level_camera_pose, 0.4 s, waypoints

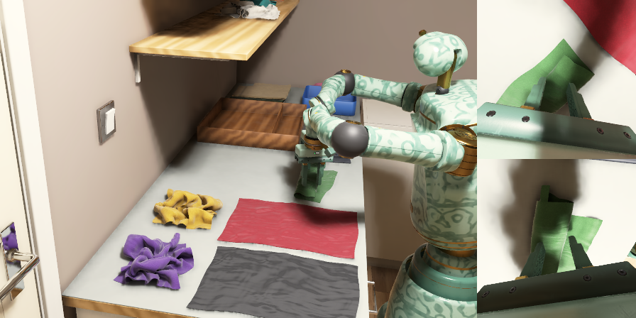R 284 699 1606, -1 100 0, 98 1 20, 43. L 253 700 1476, 0 100 0, -98 0 -20, 38. Base. Camera 740, 1 39 92, 100 -3 0
R571675652499600500598501520043 L563675619500600500402500480038 B500500500

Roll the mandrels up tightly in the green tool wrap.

R569675652499600501600501494069 L561675620500600500400500505070 B500500499
